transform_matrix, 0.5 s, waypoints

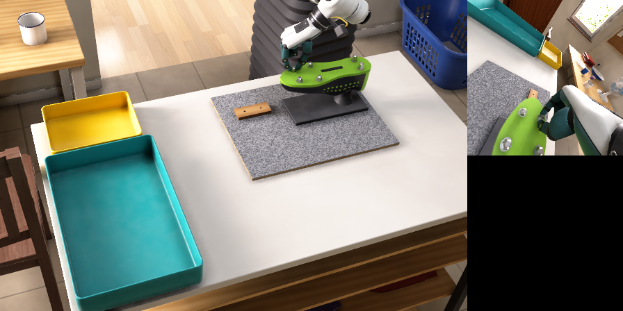R 530 -416 1013, 0 0 -100, -32 -95 0, 3, tips 14 33 124, 17 56 125, 6 45 63, -10 43 56, -22 42 51. Base. Camera 1707 -1240 2097, -62 34 -71, 45 89 4
matrix: 0.949 -0.316 -0.001 0.530 -0.316 -0.949 -0.001 -0.416 -0.001 0.002 -1.000 1.013; gripper: 0.003; thumb: 0.014 0.033 0.124; index: 0.017 0.056 0.125; middle: 0.006 0.045 0.063; ring: -0.010 0.043 0.056; little: -0.022 0.042 0.051
base: 0.000 0.000 0.000

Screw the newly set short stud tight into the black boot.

matrix: 0.901 0.434 -0.005 0.530 0.434 -0.901 0.003 -0.415 -0.003 -0.005 -1.000 1.013; gripper: 0.012; thumb: 0.015 0.028 0.124; index: 0.015 0.066 0.126; middle: 0.006 0.043 0.072; ring: -0.010 0.041 0.064; little: -0.021 0.040 0.057
